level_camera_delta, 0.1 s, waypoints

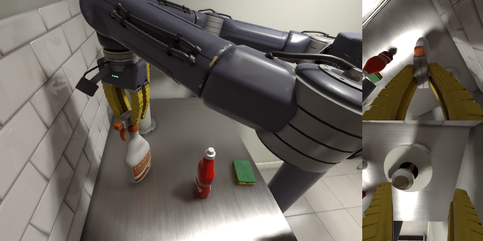R -133 323 667, 0 100 0, -6 0 100, 110. L -118 293 352, -1 100 -1, -93 0 38, 21. Camera 1486, 3 65 76, 100 -5 0

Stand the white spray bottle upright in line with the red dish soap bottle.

R500500500 L558493545500500499483
